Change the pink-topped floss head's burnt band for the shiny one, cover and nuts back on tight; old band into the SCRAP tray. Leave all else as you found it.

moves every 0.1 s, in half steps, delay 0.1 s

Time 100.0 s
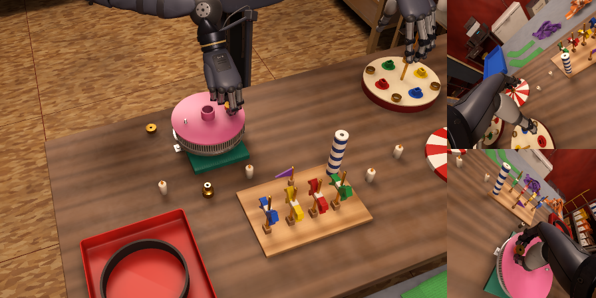C549 R501683443500600500535500406018t515529624i524562625m506563625r490542556l478542551e414626488 L591647452500600500464500593096t515512623i521394624m504394625r487393622l472396602e629633532

Rt501514496i499493498m500492497
Rt500505499i499498499m500497499
Rt500499500i500501500m500501500
Rt500498500i500502500m500502500
Rt500497500i500503500m500503500
Rt500496500i500504500m500504500
Rt500497500
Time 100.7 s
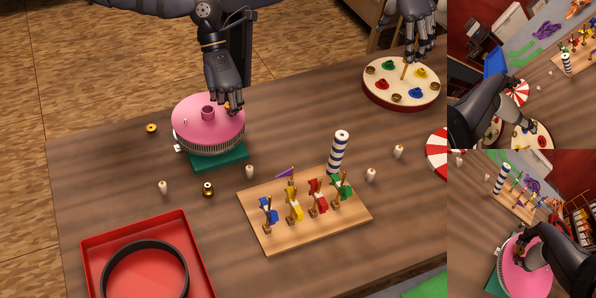C549 R501683444500600500535500406024t515526624i524565625m507566625r490542556l478542551e414626488 L591647452500600500464500593096t515512623i521394624m504394625r487393622l472396602e629633532

Rt500499500i500504500r500498503l500500502
R500500496m500501500r500498506l501498505
R499502473r500500505l500499503
R503502455r500500503l501498505
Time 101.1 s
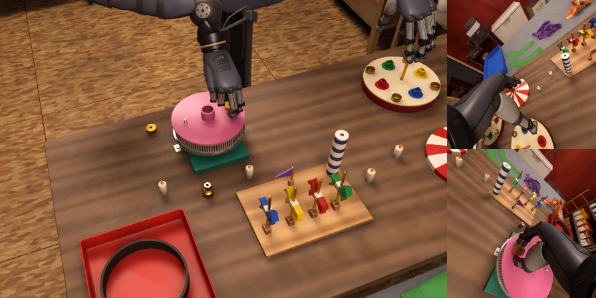C549 R501683443500600500535500406030t515524624i524569625m507569625r490540560l478540554e414626488 L591647452500600500464500593096t515512623i521394624m504394625r487393622l472396602e629633532

R530502483r500500502
R553504519t498512499r500500502
R533504548t500516499r500500502e519486491
R490500557r500500502l500500501
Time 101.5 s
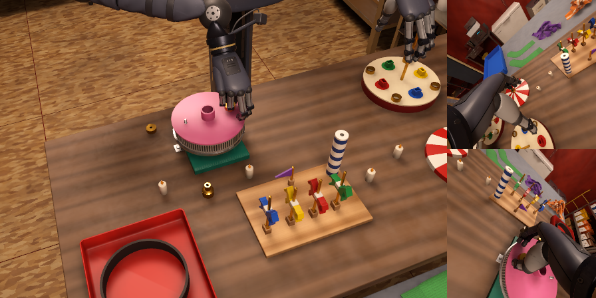C549 R507684442500600501535500406032t515522625i524570625m507569625r490541563l479539558e419625485 L591647452500600500464500593096t515512623i521394624m504394625r487393622l472396602e629633532

R443496538t500501500
R417498504t500498500r500500502l500500501
R424502464
R454506442i498493499m497485496
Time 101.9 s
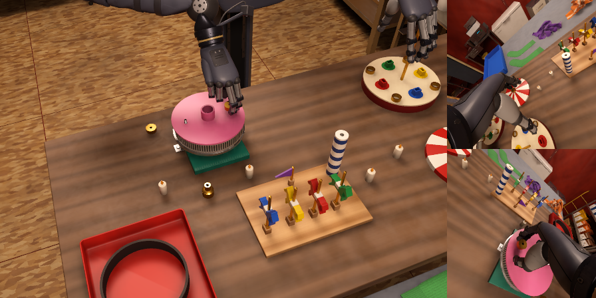C549 R498683447501600499536499407038t515525624i527580626m508577627r490541565l479539559e411628491 L592647452500600500464500593096t515512623i521394624m504394625r487393622l472396602e629633532

R509502447i497489499m499495499e528486477 L494498499
R560498465i499497500m500499500e560470455 L500500500
R584498503m500501501e567470454 L508502501
R574500540i500501500e552478467
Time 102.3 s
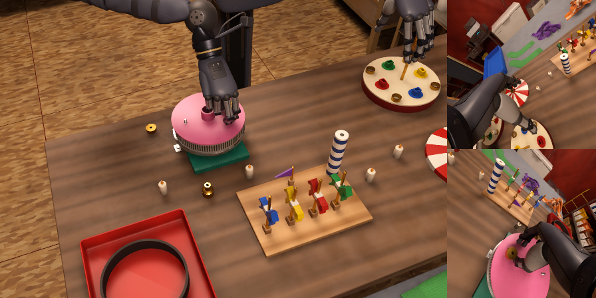C549 R500684438499600501535501406032t507521624i523568626m506568625r490541566l479539559e414626488 L590647452500600500464500593096t515512623i521394624m504394625r487393622l472396602e628633531

R536498562t515506501m500501500
R489498559t515512500 L505500502
R442500531t504503500
R417500493500500500500t499500500 L496498500
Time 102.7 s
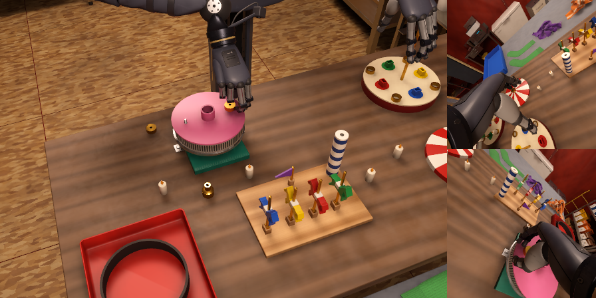C549 R505684449500600500536500407030t517525624i524569625m507572626r490541566l479539559e417624486 L592647452500600500464500593096t515512623i521394624m504394625r487393622l472396602e629633532

R425504457m498492498 L492498499
R457506441m498486497
R516502450i498491499m500496499e534484474 L494498499
R566498471i500498500m501500500e563468454
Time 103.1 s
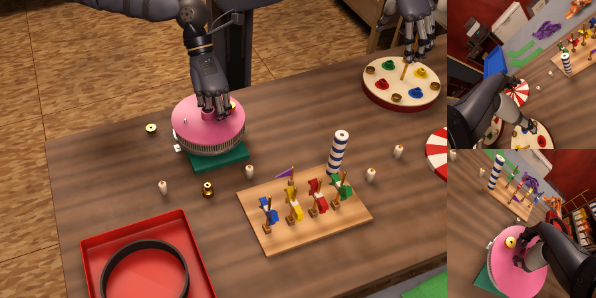C549 R493684440500600500535500406029t515524624i524570626m506568625r490541566l479539559e409629492 L590647452500600500464500593096t515512623i521394624m504394625r487393622l472396602e629633532

R584498509m500502501e568466456 L509502500
R570498545i500501500e548478471
R528496563t516509501
R479498556t511510500 L505500504
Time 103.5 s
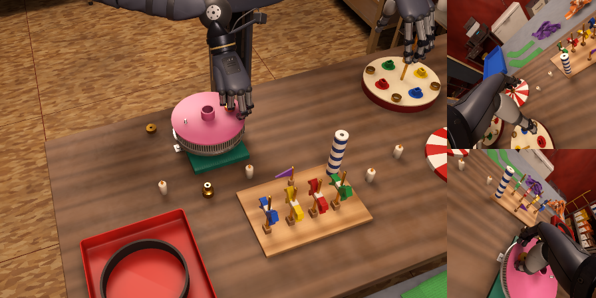C549 R507684444500600500536500407034t512520625i524569626m506569626r490541566l479539559e419623485 L591647452500600500464500593096t515512623i521394624m504394625r487393622l472396602e629633531

R435500523t502503500 L501500503
R416500486t499500500 L494498499
R431504453m498489497
R467506441i497491499m499488497e500502500
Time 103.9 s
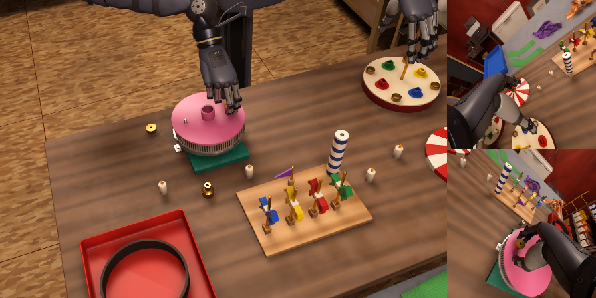C549 R496683446500600499536499407036t516525624i526579626m506573627r490541566l479539559e410628491 L592647452500600500464500593096t515512623i521394624m504394625r487393622l472396602e629633532

R526502452i498492499m500498499e540478470 L496498500
R574498477i500498500
R582500517i500501500 L509502500
R563500550
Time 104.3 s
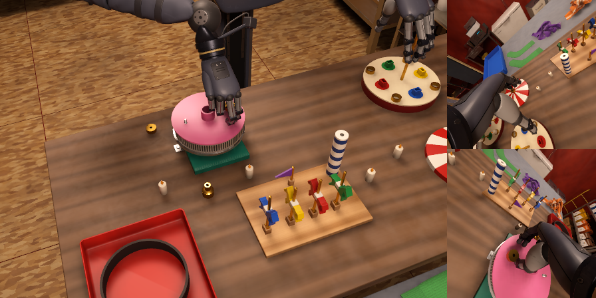C549 R501684438499600500535501406035t503519624i523568625m506569625r490541566l479539559e415625487 L591647452500600500464500593096t515512623i521394624m504394625r487393622l472396602e628633531

R522496563t517510501i500501500 L503500503
R471498550t509508500
R429500516t501502500e435520547
R414502481m500499500 L492498499
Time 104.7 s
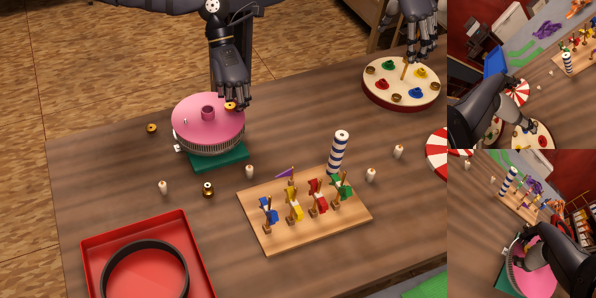C549 R504683449500600500536500407032t517525625i523569625m507575626r490541566l479539559e416625487 L592647452500600500464500593096t515512623i521394624m504394625r487393622l472396602e629633532

R436506451t498499500m498489498
R478506442i497490499m499491498
R538500456i499494499m500498500 L497498501
R580498483i500499500m500501500
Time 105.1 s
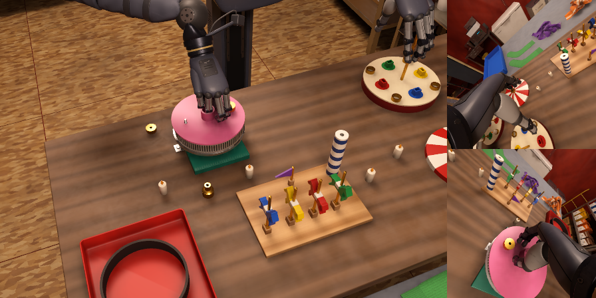C549 R494684439500600500535500406029t515525625i523569626m506568625r490541566l479539559e409628492 L590646452500600500464500593096t515512623i521394624m504394625r487393622l472396602e629633532

R581498524e559470461 L508502501
R556498556e534474483
R511496562t517512500e495494506
R462500546 L506500501
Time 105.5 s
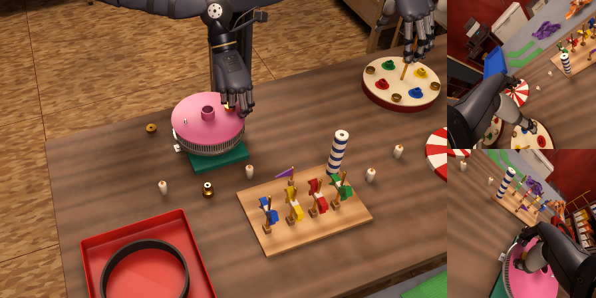C549 R507684445500600500536500407032t513522625i524569626m506570625r490541566l479539559e420623485 L591647452500600500464500593096t515512623i521394624m504394625r487393622l472396602e629633532

R425500510t501501500
R416502473 L492498499
R444504448t498499501m498487498
R487504441t499500500i497490498m499493498 L491498500
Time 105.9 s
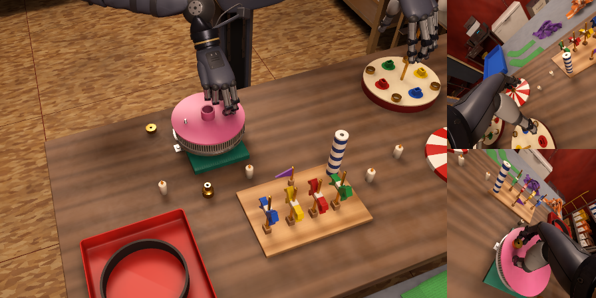C549 R495683444500600500536500407035t516524624i525576626m506572626r490541566l479539559e409628492 L592647452500600500464500593096t515512623i521394624m504394625r487393622l472396602e629633532

R545500459i499496499m500498500e550474461
R583500491i500499500m500501500e568468452
R576498530e558472465 L508502501
R551498556i500501500
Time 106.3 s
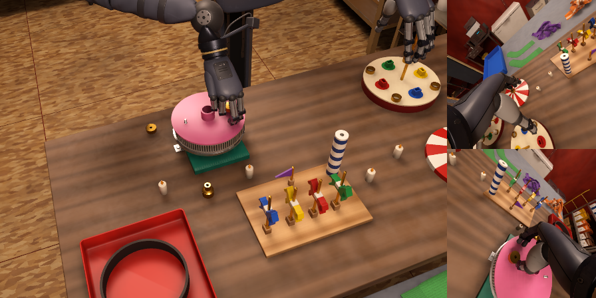C549 R503684439499600501535501406038t501515623i524569625m506569625r490541566l479539559e416625487 L590647452500600500464500593096t515512623i521394624m504394625r487393622l472396602e628633531

R504498535t517513500 L505498502
R458502501t505505500
R454502490t500501500 L498500499
R476502496 L492500499
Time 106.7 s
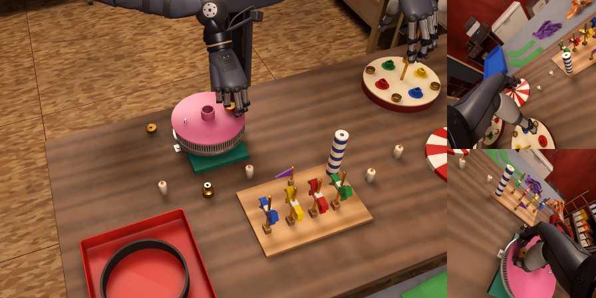C549 R502684444500600500535500406029t517525624i523569625m506570625r490541566l479539559e416625487 L592647452500600500464500593096t515512623i521394624m504394625r487393622l472396602e629633532

Rt498499500
hold
hold
hold
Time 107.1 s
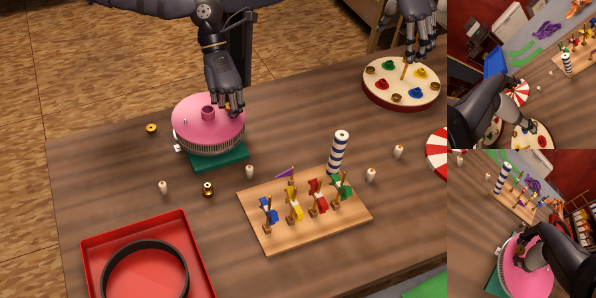C549 R501684444500600500535500406030t515524624i523569625m506570625r490541566l479539559e414626488 L592647452500600500464500593096t515512623i521394624m504394625r487393622l472396602e629633532

hold
R497500501
hold
hold
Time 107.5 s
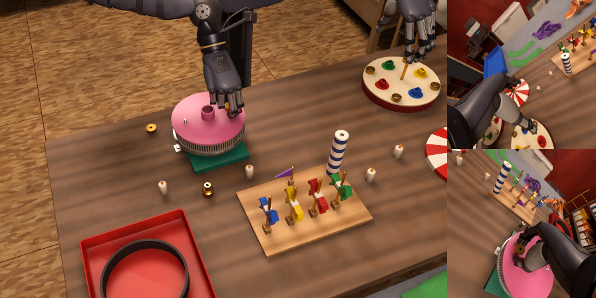C549 R500684444500600500535500406030t515524624i523569625m506570625r490541566l479539559e414626488 L591647452500600500464500593096t515512623i521394624m504394625r487393622l472396602e629633532

hold
R499498473
R504496453
R531498481
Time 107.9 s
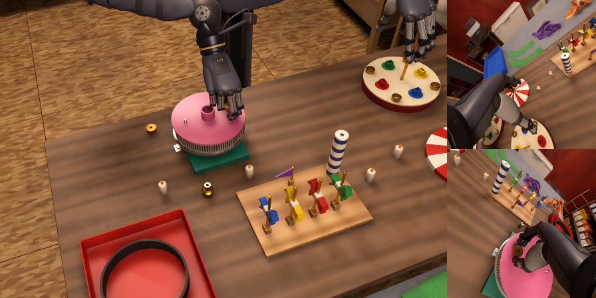C549 R500684441500600501535501406035t515520625i523569625m506570625r490541566l479539559e414626488 L591647452500600500464500593096t515512623i521394624m504394625r487393622l472396602e629633532

R556500521t500509499e542478475 L501500498
R539500550t505514499e519482491
R494498557t505514499
R441498537t502503500
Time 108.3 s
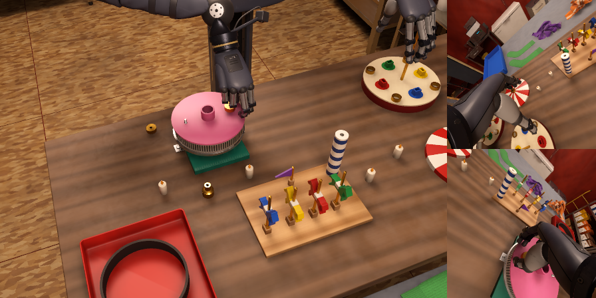C549 R507684446499600500535500407029t514525624i523569625m506570625r490541566l479539559e420623485 L592647452500600500464500593096t515512623i521394624m504394625r487393622l472396602e629633532

R415498503t500498500
R425502462m498492498
R454506442i497492499m498485497
R510502448i498489499m500495499e530484476 L496498500
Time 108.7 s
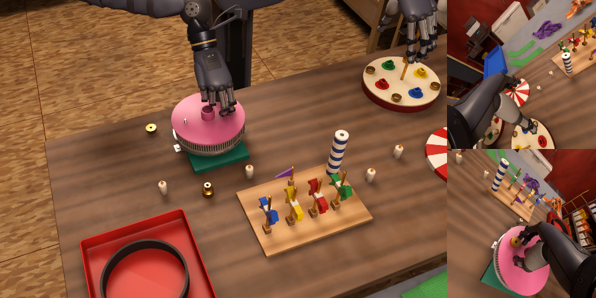C549 R494684443500600500536500407032t515525624i524573626m506570625r490541566l479539559e409628493 L591647452500600500464500593096t515512623i521394624m504394625r487393622l472396602e629633532

R563498467i500497500m501500500 L500500500
R585498506i501500500 L506502501
R571500541i500501500 L506502501
R531498562t515507501i500501500
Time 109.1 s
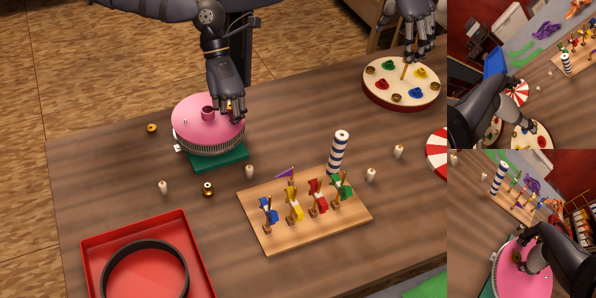C549 R504684440499600501535501406039t501515623i524568625m507569625r490541566l479539559e417624486 L591647452500600500464500593096t515512623i521394624m504394625r487393622l472396602e629633531

R485498557t513511500m499500500e476500520 L505500502
R439500527t503503500
R418500492t499500500
R428504456 L492498499
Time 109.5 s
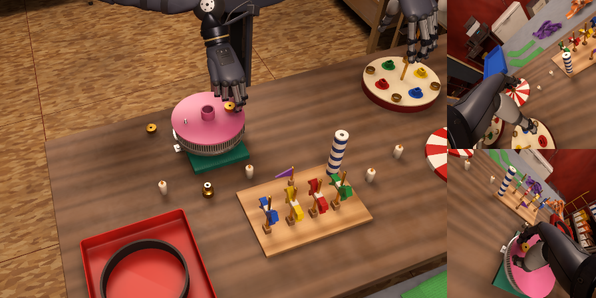C549 R501683448500600499536499407035t517525624i524571626m508581627r490541566l479539559e414625489 L592647452500600500464500593096t515512623i521394624m504394625r487393622l472396602e629633532

R461506441m499487497
R519502449i497491499m500497500 L494498499
R569498474i499498500m500500501e565468453
R586500515e565466457 L508502501
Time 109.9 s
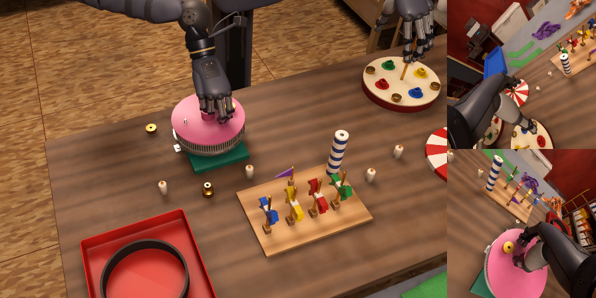C549 R497684438500600500535500406029t515524624i523568625m506568625r490541566l479539559e411627491 L590646452500600500464500593096t515512623i521394624m504394625r487393622l472396602e629633531

R568500548i501501500
R523498565t517508501
R475496555t515510500 L505500502
R434500520t503503500 L504500502
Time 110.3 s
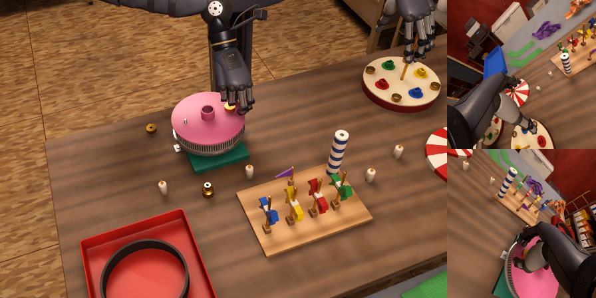C549 R506684447499600500536500407030t515524624i524569625m506569626r490541566l479539559e419623485 L591647452500600500464500593096t515512623i521394624m504394625r487393622l472396602e629633531

R418502483t499500500m500498499
R433504450t497499500m497489497e466518526 L492498499
R461504432t498499500m498484496e503496499 L488498497
R510506443502506501500i494493499m499491497
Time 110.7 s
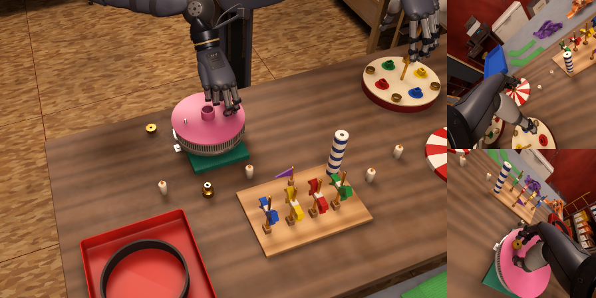C549 R496683443500600500537500407032t516525624i526573626m506571626r490541566l479539559e409628492 L593647453499600500463500593096t515512623i521394624m504394625r487393622l472396602e629633532

R565504477m500499500 L494502495
R584498523i499500500m500502501 L510500502
R565496556m501503501 L513500506
R520496568t518504502 L508498506
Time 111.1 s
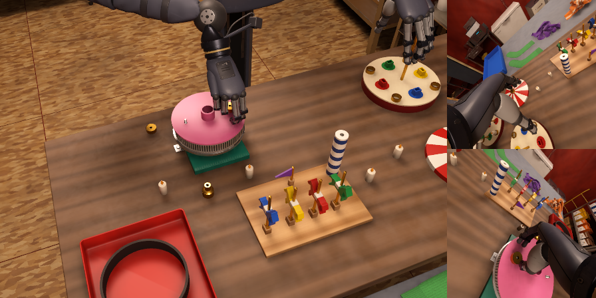C549 R503684440499600500535501406030t493523621i523569625m506568625r490541566l479539559e418624486 L590647451500600500464500593096t515512623i521394624m504394625r487393622l472396602e628633531

R474494558498500499500t525507502e461506528
R432498513t506502500e435522547 L505500504
R418502474t499500500e439528547 L494500499
R439506446t497499500m497486497 L488498497
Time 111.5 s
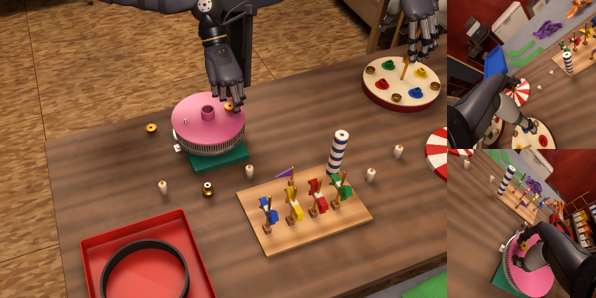C549 R500683448501600499537499407037t518525624i525572626m509581628r490541566l479539559e412625490 L593647453499600500464500593096t515512623i521394624m504394625r487393622l472396602e629633532

R479504440i497491499m498489497 L486496496
R540500459500502500500m499498499
R581500491i500499500m500501501
R579498529m500502501e558470465 L512502503
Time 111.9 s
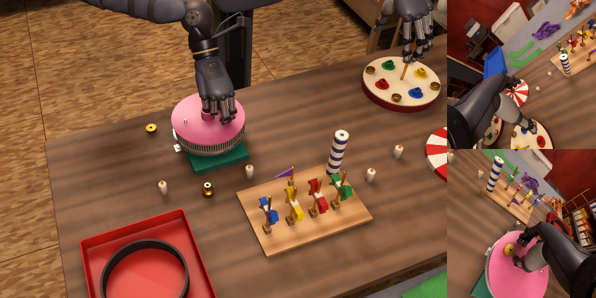C549 R499684438500600501535501406030t513523624i523569625m506567624r490541566l479539559e413626489 L590646452500600500464500593096t515512623i521394624m504394625r487393622l472396602e628633531

R551498556
R507498543t521507502
R466498507t515508500 L508500506
R460500491t503502500
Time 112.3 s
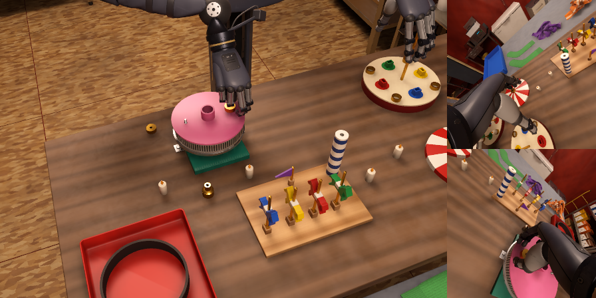C549 R505684445500600500535500406030t515524624i523569625m506569625r490541566l479539559e419623486 L591647452500600500464500593096t515512623i521394624m504394625r487393622l472396602e629633532

R476502494t499500500 L493500497
Rt497499500
hold
Rt499503500i500496500m500496500
